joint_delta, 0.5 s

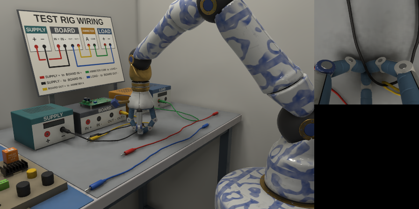R joints -34 32 -31 96 19 57 43, 531 99 7, 0 0 -100, 69 -72 0, 0, tips 0 -9 134, 5 3 136, -7 3 135. Torso joints 429. Base. Camera -138 631 323, 72 -65 -25, -67 -74 0

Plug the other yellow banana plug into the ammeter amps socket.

R465465472508489529515500t500510495i488494491m512494492 T504 B500500500
